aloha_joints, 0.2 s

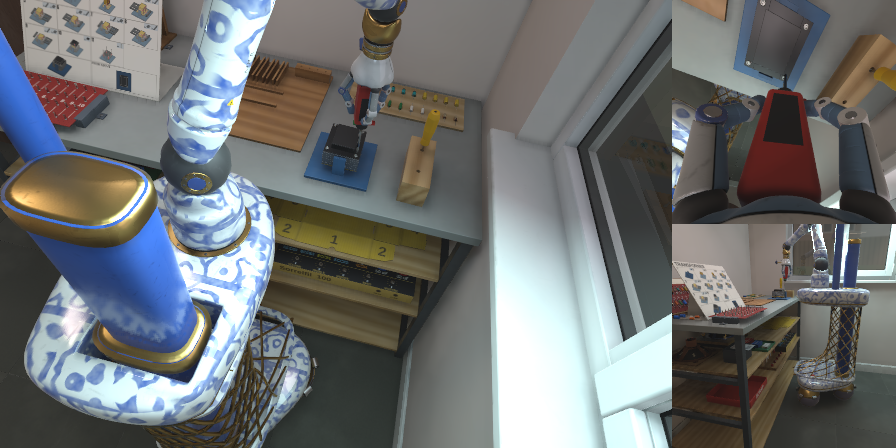R joints 65 15 34 109 -8 57 69, 397 -238 1072, 4 1 -100, -12 -99 -1, 37, tips 0 -29 146, 20 18 144, -22 8 146. Torso joints 584. Base. Camera -388 -290 1628, 63 6 -78, 22 -97 10
[1.140, 0.267, 0.592, 1.900, -0.148, 0.996, 1.202, 0.26, 0.000, -0.029, 0.146, 0.020, 0.018, 0.144, -0.022, 0.008, 0.146, 0.584, 0.000, 0.000, 0.000]

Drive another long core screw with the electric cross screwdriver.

[1.146, 0.267, 0.595, 1.900, -0.147, 0.997, 1.170, 0.16, 0.001, -0.002, 0.133, -0.003, -0.010, 0.122, -0.009, 0.003, 0.140, 0.584, 0.000, 0.000, 0.000]
